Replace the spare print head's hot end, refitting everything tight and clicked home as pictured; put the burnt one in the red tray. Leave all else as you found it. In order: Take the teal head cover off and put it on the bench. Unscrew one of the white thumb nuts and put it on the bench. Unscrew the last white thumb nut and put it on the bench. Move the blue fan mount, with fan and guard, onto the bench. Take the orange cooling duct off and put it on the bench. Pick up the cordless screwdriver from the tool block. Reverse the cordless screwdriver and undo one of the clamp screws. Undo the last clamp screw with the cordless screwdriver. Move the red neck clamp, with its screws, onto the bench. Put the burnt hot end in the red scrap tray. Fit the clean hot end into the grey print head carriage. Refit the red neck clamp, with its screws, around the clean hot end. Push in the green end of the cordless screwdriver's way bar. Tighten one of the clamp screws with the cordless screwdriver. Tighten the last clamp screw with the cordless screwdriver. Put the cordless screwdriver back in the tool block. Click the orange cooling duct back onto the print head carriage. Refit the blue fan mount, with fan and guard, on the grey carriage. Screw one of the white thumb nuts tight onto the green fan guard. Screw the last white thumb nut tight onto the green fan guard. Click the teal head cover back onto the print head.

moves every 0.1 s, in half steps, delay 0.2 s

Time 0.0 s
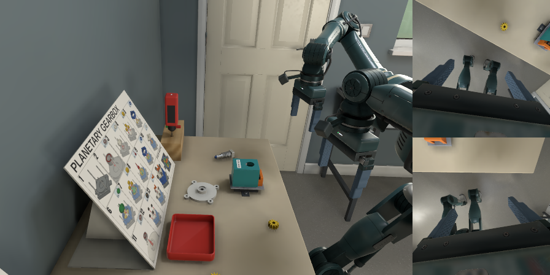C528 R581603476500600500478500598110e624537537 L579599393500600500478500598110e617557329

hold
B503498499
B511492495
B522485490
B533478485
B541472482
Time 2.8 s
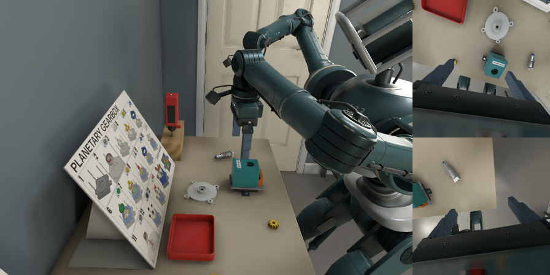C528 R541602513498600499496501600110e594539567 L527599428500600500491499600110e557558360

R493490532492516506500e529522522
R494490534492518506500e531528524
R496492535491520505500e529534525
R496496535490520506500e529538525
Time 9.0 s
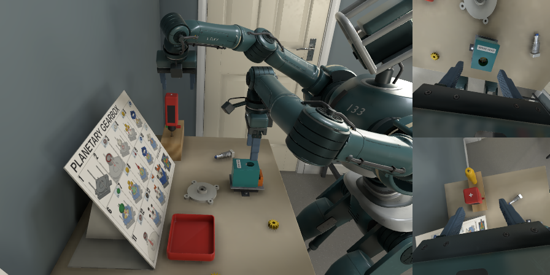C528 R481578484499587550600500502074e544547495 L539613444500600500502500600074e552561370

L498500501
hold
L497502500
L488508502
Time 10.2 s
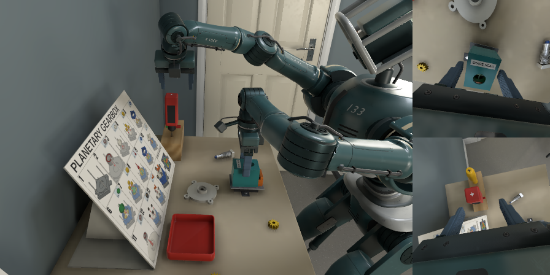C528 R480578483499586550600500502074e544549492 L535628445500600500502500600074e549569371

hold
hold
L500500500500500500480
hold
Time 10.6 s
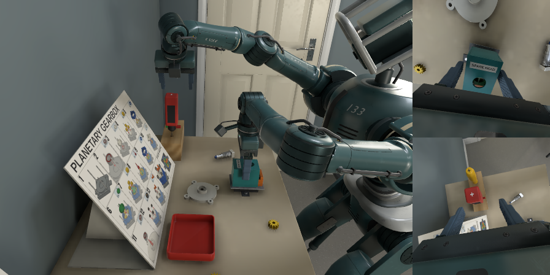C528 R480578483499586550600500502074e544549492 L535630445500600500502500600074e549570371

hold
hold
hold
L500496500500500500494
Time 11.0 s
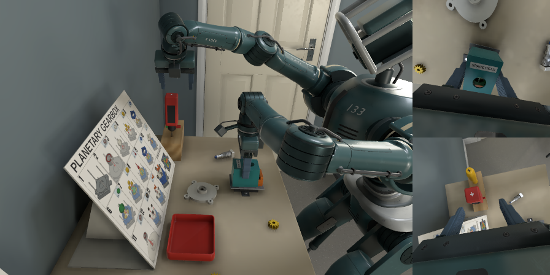C528 R480578483499586550600500502074e544549492 L535630445500600500502500600058e549570371

L500494500
L500490500
L500484500
L500482500
L500476500
L500462500
L500448500
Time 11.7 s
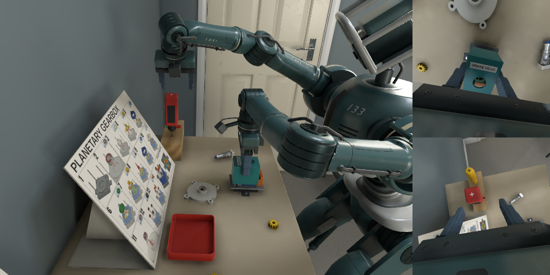C528 R480578483499586550600500502074e544549492 L535627445500600500502500600058e549569371

L500440497
L500442494
L500446472
L503456438e527480448
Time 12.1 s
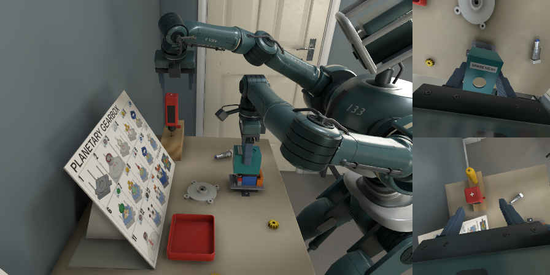C528 R480578483499586550600500502074e544549492 L535617445500600500502500600058e550564371

L503468414e536488425
L504480400e543500417
L503488395
L504494392499498498500
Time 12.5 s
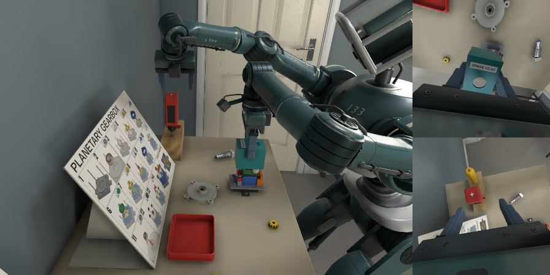C528 R480578483499586550600500502074e544549492 L535607433499600500502500600058e556560361

L503498395
L503502395499500498500
L503506395e564520436
L503514395e568520441
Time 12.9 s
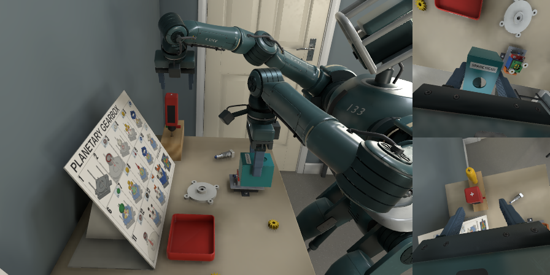C528 R480578483499586550600500502074e544549492 L536605410500600500501500600058e567564342

L503526401
L504540405
L503554419
L503566438
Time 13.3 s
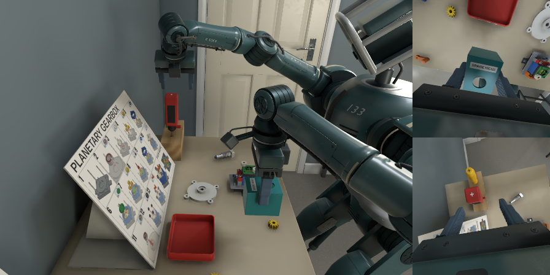C528 R480578483499586550600500502074e544549492 L536609387500600500502500600058e581570329

L501564460
L500556479
L501542492
L500528497
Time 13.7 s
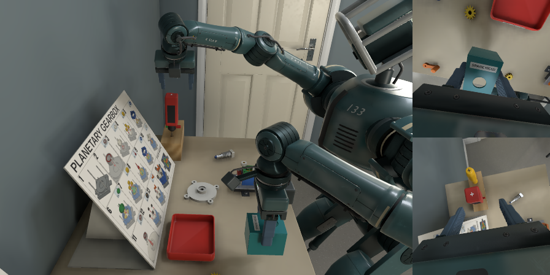C528 R480578483499586550600500502074e544549492 L536622373500600500502500600058e591577322

L500514500
L500504500
hold
hold
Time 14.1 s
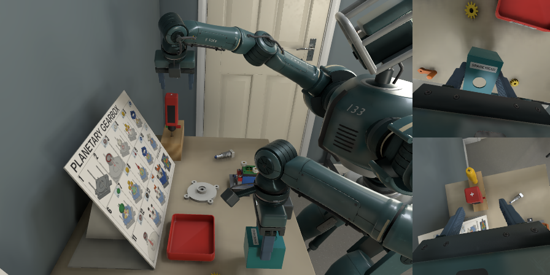C528 R480578483499586550600500502074e544549492 L536629371500600500502500600058e592580321

L500508500
L500516500
L500524500
L500526500
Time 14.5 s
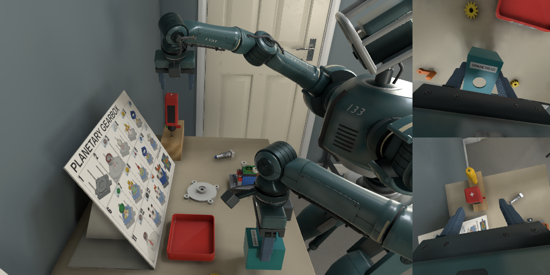C528 R480578483499586550600500502074e544549492 L536630371500600500501500600058e592580321

L500520500
L500512500
L500506500
hold
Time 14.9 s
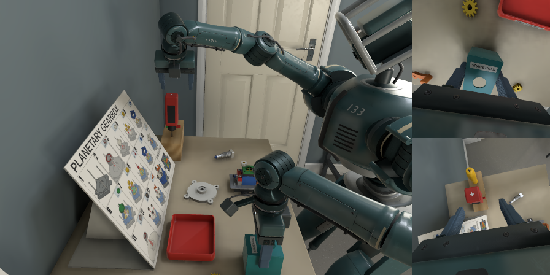C528 R480578483499586550600500502074e544549492 L536635371500600500501500600058e592582321

hold
L500500500500500500516
hold
hold
hold
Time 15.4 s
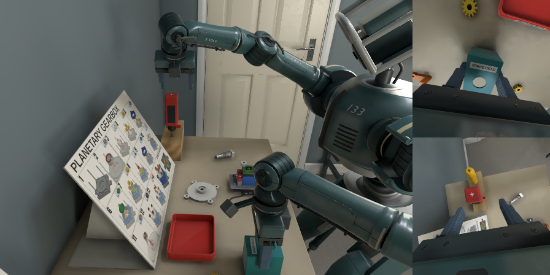C528 R480578483499586550600500502074e544549492 L536635371500600500501500600060e592582321

L500498500
L500486500
L500472500e497486503
Re503494495 L500454503e497478503
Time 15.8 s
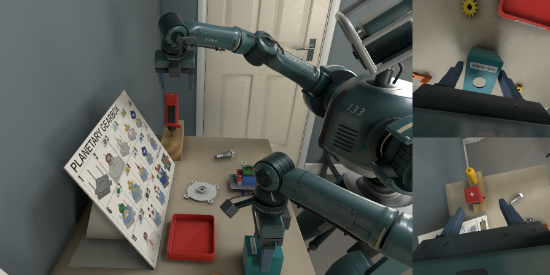C528 R480578483499586550600500502074e544549492 L536635371500600500501500600074e592582321

L500440513
L504440541
L505446571
L506464591
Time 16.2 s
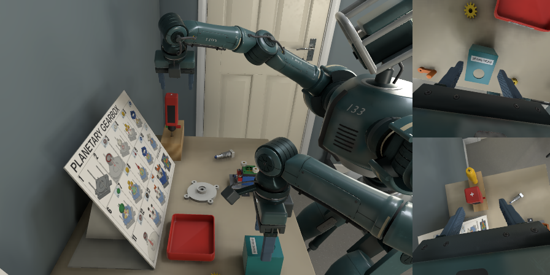C528 R480578483499586550600500502074e544548491 L536626372500600500501500600074e592578322

L507476604
L509488607e432472549
L508494609e431474558
L508498606e433478564
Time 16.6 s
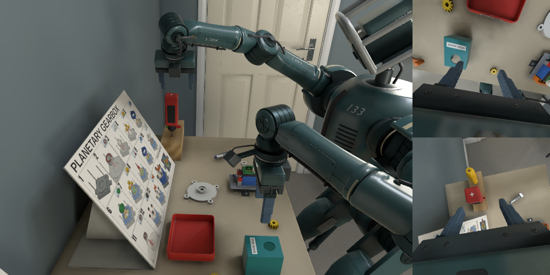C528 R480578483499586550600500502074e544548491 L538617391500600499501501600074e579573329

L506502607e436478572
L508506609
L509512607500498500500
L509518597
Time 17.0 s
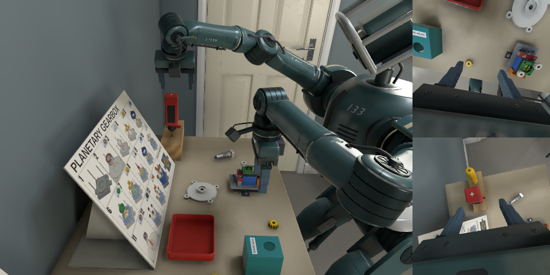C528 R480578483499586550600500502074e544548491 L540616415500600499501501600074e564567344

L507526583
L504534557
L501540533
L500534513
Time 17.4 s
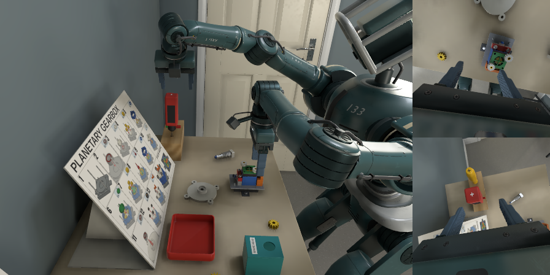C528 R480578483499586550600500502074e544548491 L542620437500600499500501600074e553566363

L500522503
L502510499
hold
L500500500
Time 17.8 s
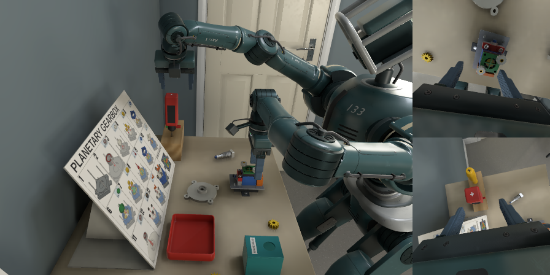C528 R480578483499586550600500502074e544548491 L542627441500600499500501600074e550570367

hold
L500500500501500502460
L500500500501500502460
L500500500500500500460
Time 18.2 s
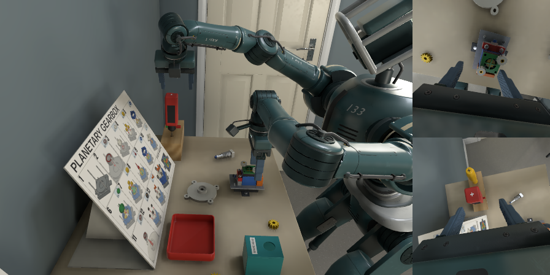C528 R480578483499586550600500502074e544548491 L543627441500600500501500600074e550570366

L500500500500500500460
L500500500500500500460
L500500500500500500467
hold
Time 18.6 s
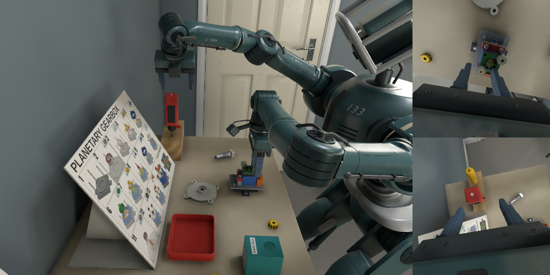C528 R480578483499586550600500502074e544548491 L543628441500600500501500600038e550570366

hold
hold
hold
L500500500500492500500
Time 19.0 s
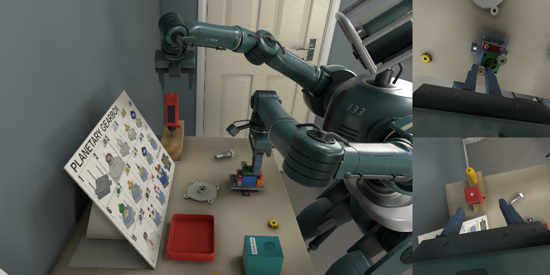C528 R480578483499586550600500502074e544548491 L543628441500600500501500600018e550570366

L500500500500454500500e503488500
L500500500500414500500
L500500500500396500500
L500500500500392500500
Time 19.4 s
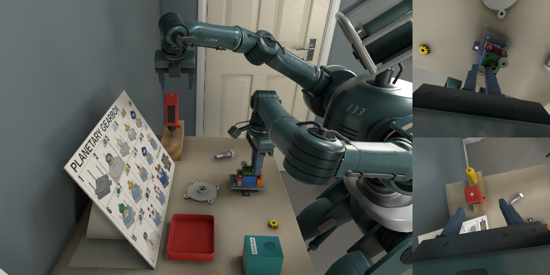C528 R480578483499586550600500502074e544548491 L543628441500600500477500597018e551569366

L500500500500392500500e506476500
L500500500500392500500
L500498500500392500500
L500498500501392502500
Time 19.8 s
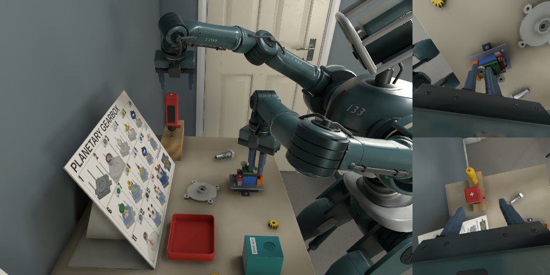C528 R480578483499586550600500502074e544548491 L543628441500600500413500549018e551565367

L500498500501392502500
L500498500500392500500e507476505
L500498500500392500500
L500498500498392501500
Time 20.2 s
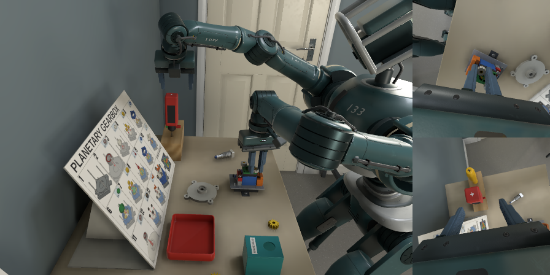C528 R480578483499586550600500502074e544548491 L543628441501600501405501469018e552561367

L500498500498392501500
L500498500500392500500
L500498500500392500500e511470509
L500498500498392501500
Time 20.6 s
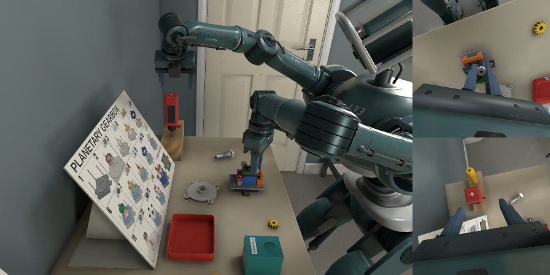C528 R480578483499586550600500502074e544548491 L543628441500600501458501409018e554556368

L500498500498392501500
L500498500500392500500
L500498500500392500500
L500498500500392500500e514466517
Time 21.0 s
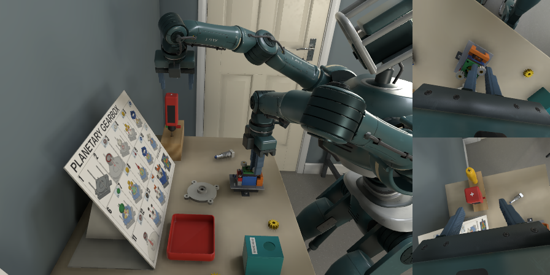C528 R480578483499586550600500502074e544548491 L543628441500600501538501407018e556550370

L500498500500392500500
L500498500500400500500
L500498500500436500500
hold
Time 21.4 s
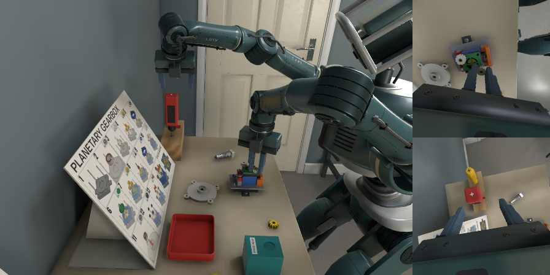C528 R480578483499586550600500502074e544548492 L543628441500600500593500464018e559544373

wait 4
L500496500
hold
hold
L500496500500550500510
L500496500500600500505
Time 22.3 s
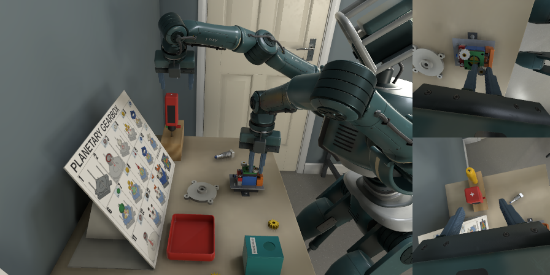C528 R480578483499586550600500502074e544548492 L543628441500600500598500482018e560542374

L502498499500616500500
L500502500500618500500
L500502500500616500500
L500500500500618500500
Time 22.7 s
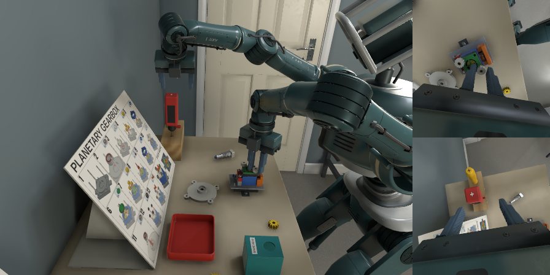C528 R480578483499586550600500502074e544548492 L543627441500600501571501430023e558547371

L500500500500618500500e492524494
L500502500500618500500
L500502500500618500500
L500500500500616500500
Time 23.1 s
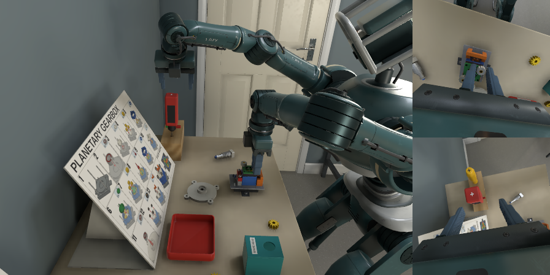C528 R480578483499587550600500502074e544548491 L543627441500600501490501401023e555553369

L500500500500618500500
L503500500500618500500e493520495
L500500500500618500500
L500500500500618500500
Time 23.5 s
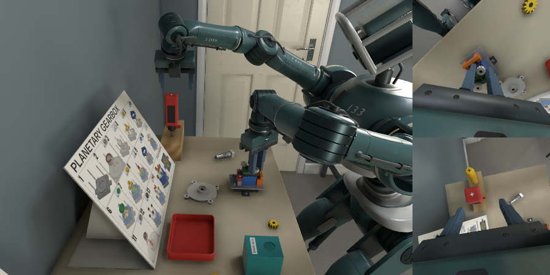C528 R480578483499586550600500502074e544548491 L543627441500600500416501446023e553560367

L500502500500616500500
L501500502500618500500e496516498
L500500500500618500500
L500500500500618500500
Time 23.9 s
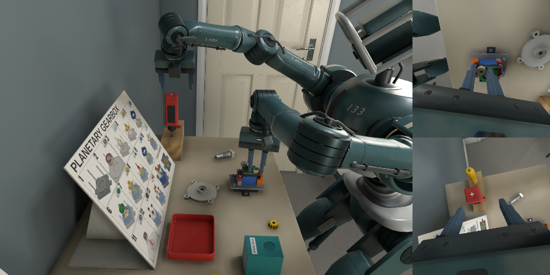C528 R480578483499586550600500502074e544548492 L543627441500600500405500532023e552565366

L500500500499616498500
L500500500499618498500e497510500
L500500500500618500500
L500500500500618500500
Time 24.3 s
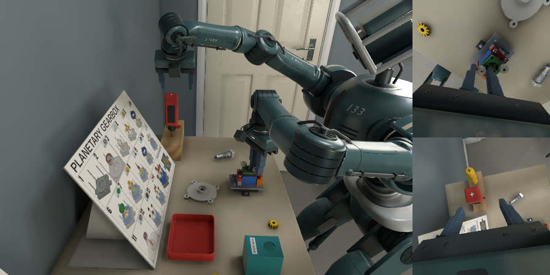C528 R480578483499586550600500502074e544548491 L543627441500600500465500594023e551569366

L500500500500618500500
L500502500500618500500
L500500500500618500500
L500500500499608498500e498506501
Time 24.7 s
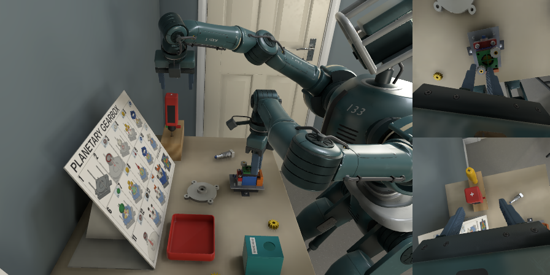C528 R480578483499586550600500502074e544548491 L543627441500600500552500585023e550572366

L500500500500566500500
L500500500500524500500
hold
hold
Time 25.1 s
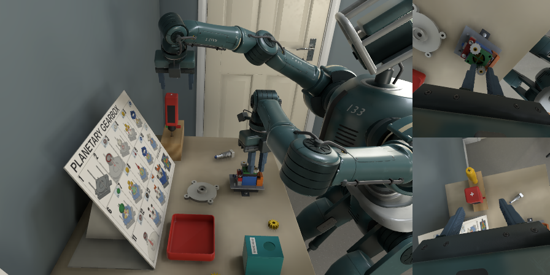C528 R480578483499586550600500502074e544548491 L543627441500600500596500529023e550574366

hold
hold
hold
L500502500
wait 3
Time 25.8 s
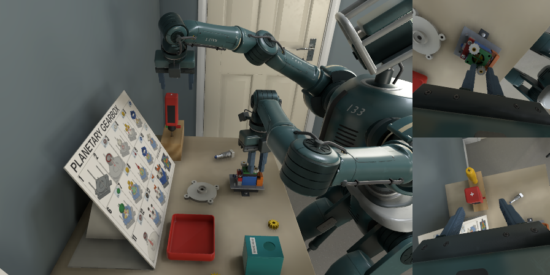C528 R480578483499586550600500502074e544548491 L543627441500600500596500527023e550574366

L500500500500450500491
L500500500500400500500
L500500500500384500500
L500500500500382500500e503482500
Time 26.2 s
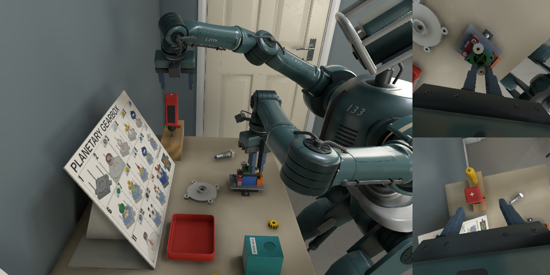C528 R480578483499586550600500502074e544548491 L543627441500600500586500551018e550574366

L500500500500382500494
L500500500500382500500
L500500500500384500500
L500500500500382500500e504480502
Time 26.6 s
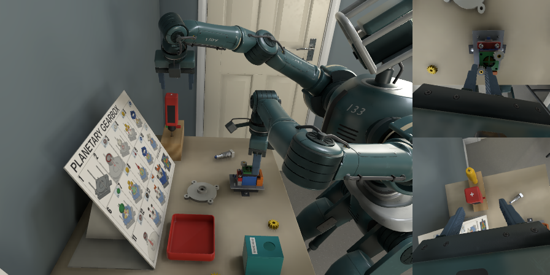C528 R480578483499586550600500502074e544548491 L543627441500600500515500599018e550571366

L500498500500382500500
L502500499498384501500
L502498499498384501500
L502498499500382500500e507474502
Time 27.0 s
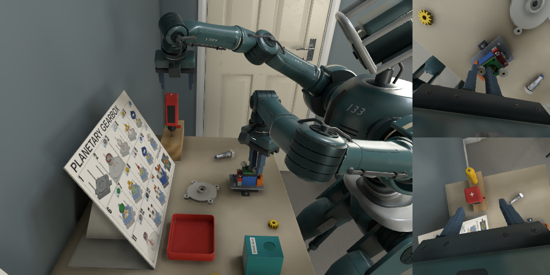C528 R480578483499586550600500502074e544548491 L543627441500600501432500573018e551567366

L502498499500382500500
L502498499500382500500
L502498499500382500500
L502498499500384500500
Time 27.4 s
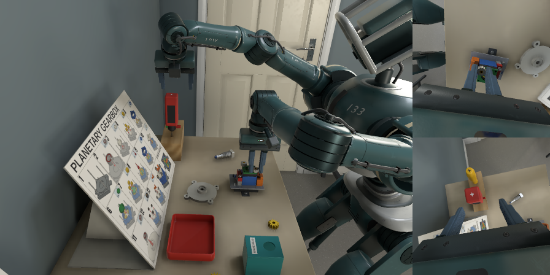C528 R480578483499586550600500502074e544548492 L543627441500600501400500492018e552563367

L502498499500384500500e508472506
L502498499500382500500
L502498499499382498500
L502498499499384498500
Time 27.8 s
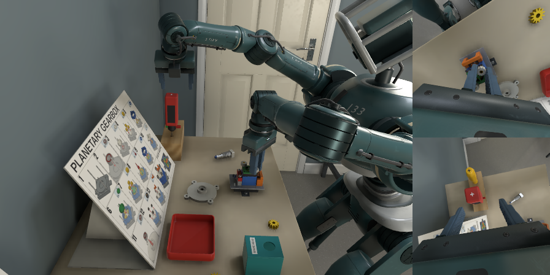C528 R480578483499586550600500502074e544548492 L543627441500600501443501418018e553558367

L502498499500384500500e512468511
L502498499500382500500
L502498499500382500500
L502498499500384500500
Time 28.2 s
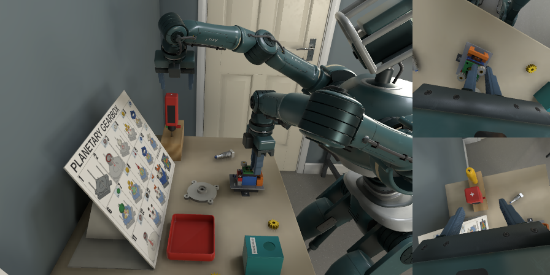C528 R480578483499586550600500502074e544548492 L543627441500600501529501404018e555552369

L500498500500382500500e515464518
L500498500500390500500
L500498500500432500500
L500498500500476500500
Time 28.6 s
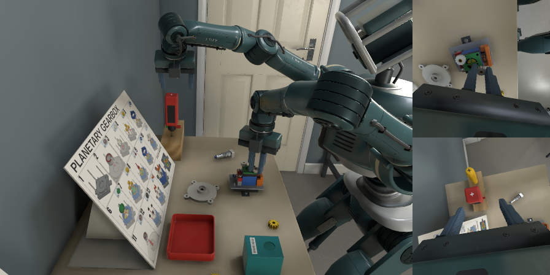C528 R480578483499586550600500502074e544548492 L543627441500600500593501462018e558545372

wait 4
L500496500
hold
hold
L500496500500550500510
L500496500500600500505
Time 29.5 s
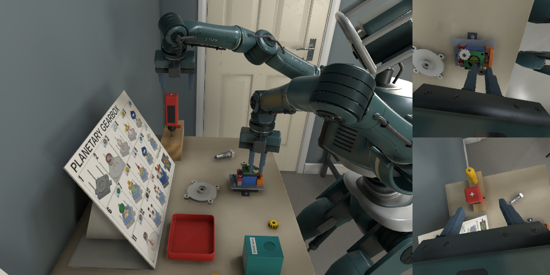C528 R480578483499586550600500502074e544548492 L543627441500600500598500481018e559543374

L502498499499616498500
L500502500500616500500
L500502500500618500500
L502502499500620500500e491526492
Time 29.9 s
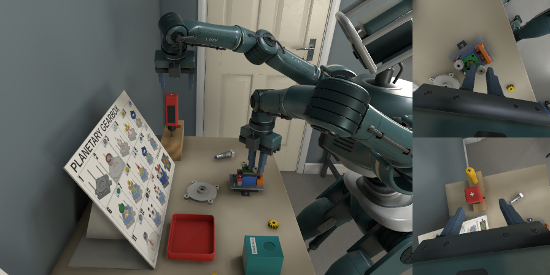C528 R480578483499586550600500502074e544548492 L543627441500600500563500422023e557548371

L500500500500618500500
L501500502500618500500
L500502500500618500500
L500502500500616500500
